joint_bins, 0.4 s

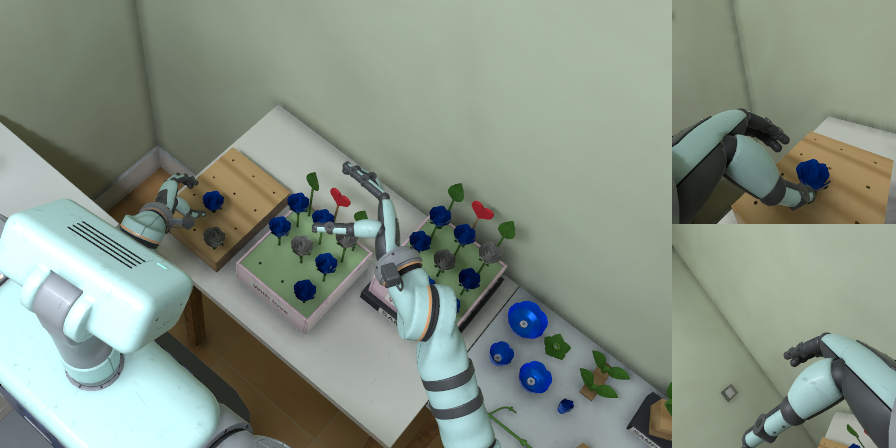R joints 42 59 -14 130 -99 40 -110, 371 -65 591, -24 96 -11, 96 26 12, 81, tips 13 -10 103, 18 89 104, 3 90 105. L joints -1 40 -34 116 -6 -77 150, 421 273 133, 64 -27 -72, -51 -85 -13, 53, tips 12 -6 104, 18 -73 106, 3 -72 105. Torso joints 380. Base. Camera -125 -348 1537, 43 23 -87, 63 -77 10

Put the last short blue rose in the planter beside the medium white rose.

128 128 127 128 127 128 128 255 128 128 128 128 128 128 128 128 128 126 124 135 120 124 141 120 169 128 128 128 128 128 128 128 128 128 129 128 128 128
